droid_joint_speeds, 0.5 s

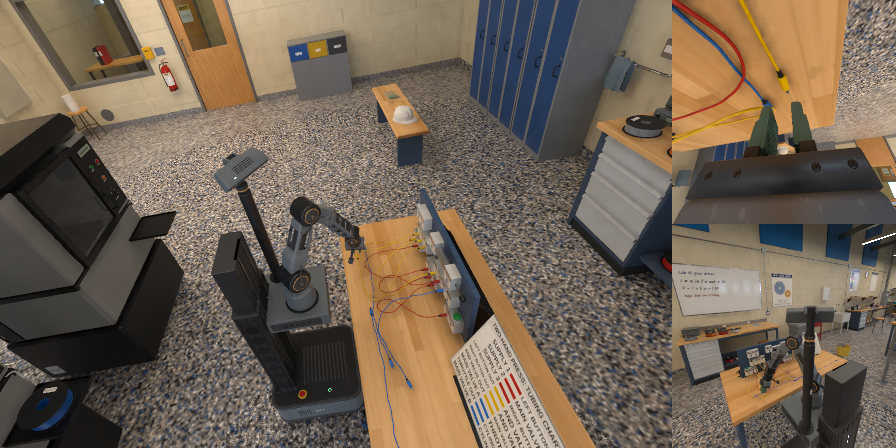R joints -33 19 130 49 22 -92, 356 256 74, 7 38 -92, -99 17 0, 20. Torso joints 470. Base. Camera 323 -980 1327, -3 76 -65, 98 -9 -15

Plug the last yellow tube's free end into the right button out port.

[0.00, 0.03, -0.03, 0.07, 0.06, -0.17, 0.78, 0.000, 0.000, 0.000, 0.000]
